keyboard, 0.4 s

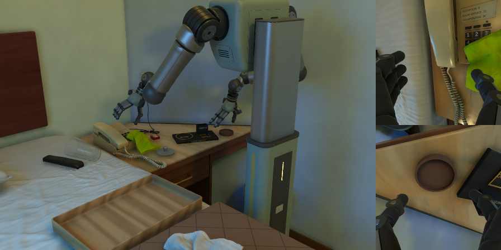R 215 736 2096, -17 97 20, -80 -2 -61, 99, tips 0 -59 145, 23 103 129, 0 57 147, -23 101 131. L -319 631 1865, -52 85 -11, 71 50 50, 106, tips 0 64 145, 23 -60 146, 0 -60 146, -23 -60 146. Base. Camera 809, 0 34 94, 100 1 0

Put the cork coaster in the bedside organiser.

R> s5 q1 L> a61 r22 s74 i1 q10 l7 x4 thumb 0 -2 0 index 0 0 1 middle 0 2 0 ring 0 1 0
